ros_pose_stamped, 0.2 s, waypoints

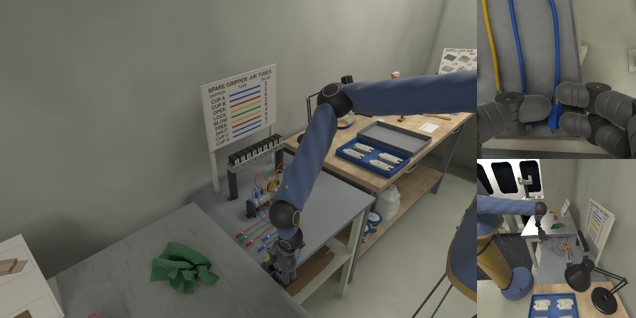R 586 172 5, 23 -7 -97, -92 31 -24, 5, tips 0 -17 159, 15 8 160, -15 14 160. Base. Camera 176 684 941, 63 -55 -54, -69 -72 -7
pose: {position: {x: 0.5856, y: 0.1722, z: 0.0051}, orientation: {x: -0.579, y: 0.806, z: -0.097, w: 0.072}}
gripper: {position: 0.0052}
thumb: {thumb_x: 0.0000, thumb_y: -0.0167, thumb_z: 0.1589}
index: {index_x: 0.0152, index_y: 0.0084, index_z: 0.1605}
middle: {middle_x: -0.0152, middle_y: 0.0136, middle_z: 0.1595}
base: {forward: 0.0000, left: 0.0000, turn_left: 0.000}

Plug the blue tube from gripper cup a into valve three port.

pose: {position: {x: 0.5857, y: 0.1722, z: 0.0044}, orientation: {x: -0.579, y: 0.806, z: -0.098, w: 0.072}}
gripper: {position: 0.0034}
thumb: {thumb_x: 0.0000, thumb_y: -0.0157, thumb_z: 0.1584}
index: {index_x: 0.0152, index_y: 0.0046, index_z: 0.1603}
middle: {middle_x: -0.0152, middle_y: 0.0151, middle_z: 0.1606}
